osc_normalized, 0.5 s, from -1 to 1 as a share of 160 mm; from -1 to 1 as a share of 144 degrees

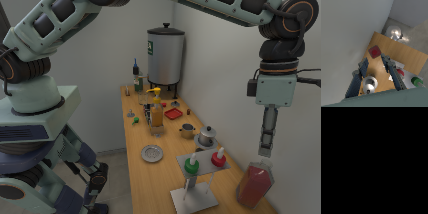R 700 -248 245, 17 -16 -97, -68 -73 1, 48. Base. Camera 380 -491 510, 13 85 -52, 99 -13 4

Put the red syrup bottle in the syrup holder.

[0.011, -0.010, -0.023, -0.003, -0.001, 0.000, 0.31, 0.000, 0.000, 0.000]
